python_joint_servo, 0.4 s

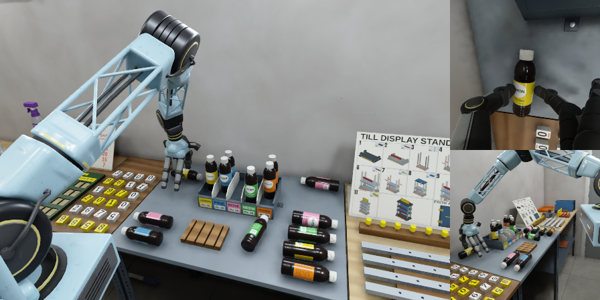R joints 30 62 37 89 -59 39 -128, 839 -84 50, 16 -5 -99, -95 28 -17, 36, tips 0 -31 176, 30 124 157, 0 28 178, -30 125 157. Torso joints 606. Base. Camera -228 -406 717, 88 11 -47, 9 -99 -6
arm.servo_j([0.516, 1.088, 0.641, 1.556, -1.031, 0.681, -2.231])
arm.gripper.move(0.036)
arm.move_thumb(0.000, -0.031, 0.176)
arm.move_index(0.030, 0.124, 0.157)
arm.move_middle(0.000, 0.028, 0.178)
arm.move_ring(-0.030, 0.125, 0.157)
torso.move(0.606)
base.move(0.000, 0.000, 0.000)

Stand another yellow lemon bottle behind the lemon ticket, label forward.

arm.servo_j([0.600, 1.096, 0.725, 1.476, -0.889, 0.869, -2.405])
arm.gripper.move(0.033)
arm.move_thumb(0.000, -0.029, 0.176)
arm.move_index(0.030, 0.124, 0.158)
arm.move_ring(-0.030, 0.124, 0.157)
